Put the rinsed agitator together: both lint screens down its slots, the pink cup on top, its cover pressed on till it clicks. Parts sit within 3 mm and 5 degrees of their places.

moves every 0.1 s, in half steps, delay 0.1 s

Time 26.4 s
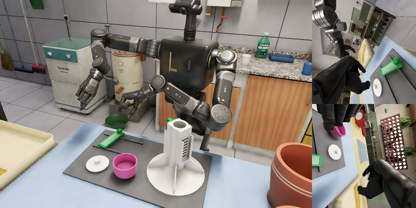C529 R418622463445579472525483405020t514522624i516571625m506543574r490540566l479539560e418567572 L467633465465582455592522468017t515475624i515431626m506456574r490460566l479461560e571622443

R455506512518516492500 L479576574479524487500
R463506509513510495500 L482568561485518489500e463512526
R473504507507506497500 L488558550489514494500
R487502505504504498500 L493544531494508496500
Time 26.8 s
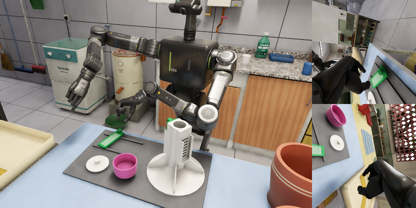C529 R407625467448585492512498401020t514522624i516571625m506543574r490540566l479539560e419563569 L461651482464578448586505449017t515475624i515431626m506456574r490460566l479461560e561625449

L496532517497504497500
R503498501 L499518507
hold
L503500501
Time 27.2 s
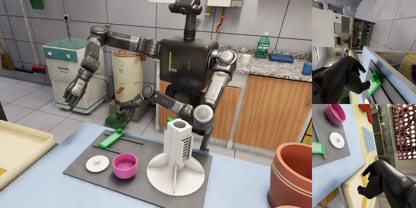C529 R405625467449586494510499401020t514522624i516571625m506543574r490540566l479539560e419563569 L459658486464577447584501446017t515475624i515431626m506456574r490460566l479461560e559628452

hold
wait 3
R506496498 L504496498
L506496498
R506496500
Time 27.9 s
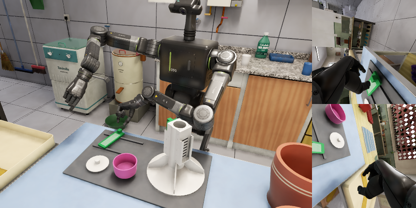C529 R405625467449586494510499401020t514522624i516571625m506543574r490540566l479539560e419563569 L459659486464577447584501446017t515475624i515431626m506456574r490460566l479461560e559628453

L504498500
hold
hold
L501504497
L500514494
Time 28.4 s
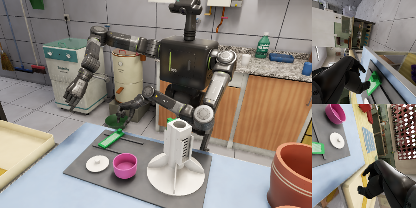C529 R405625467449586494510499401020t514522624i516571625m506543574r490540566l479539560e419563569 L459659486464577447584501446017t515475624i515431626m506456574r490460566l479461560e560628452

L499526487500502500500
L498532484
L496532484
L495528487t500497500i500503500
